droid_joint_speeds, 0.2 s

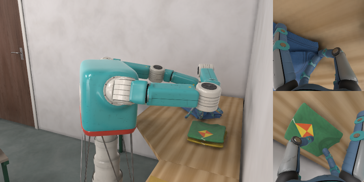R joints 82 40 -60 91 86 -101 21, 490 -135 137, 0 -1 -100, 71 70 -1, 35, tips 0 -24 124, 97 0 108, 0 24 123, -96 0 108. L joints 90 5 -88 26 -86 80 -67, 597 57 10, 2 10 -99, -26 -96 -11, 0, tips 0 9 118, 89 0 114, 0 -4 115, -84 0 118. Torso joints 366. Base. Camera -127 -1104 564, 25 93 -28, 97 -26 0

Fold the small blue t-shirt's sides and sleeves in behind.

[0.00, 0.00, 0.00, 0.00, 0.00, 0.00, 0.00, 0.73, 0.000, 0.000, 0.000, 0.000, 0.000, 0.000, 0.000, 0.000, 0.000, 0.000, 0.000, 0.000, -0.01, 0.06, 0.00, 0.09, -0.01, -0.01, 0.03, 1.00, 0.000, -0.019, -0.005, -0.017, 0.000, 0.011, 0.000, 0.017, -0.012, 0.006, 0.000, 0.005, 0.000, 0.000, 0.000, 0.00]
